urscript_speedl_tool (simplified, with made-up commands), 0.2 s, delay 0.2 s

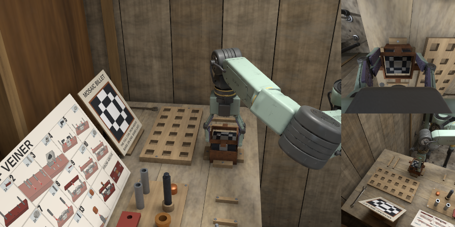R 137 585 903, 0 100 -1, -98 0 19, 84. Base. Camera 675, -2 48 88, 100 4 0

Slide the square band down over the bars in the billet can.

speedl(in_tool([0.001, 0.000, 0.013, 0.00, 0.00, 0.00]), a=5)
rq_move(98)
set_base([0.000, 0.000, 0.00])
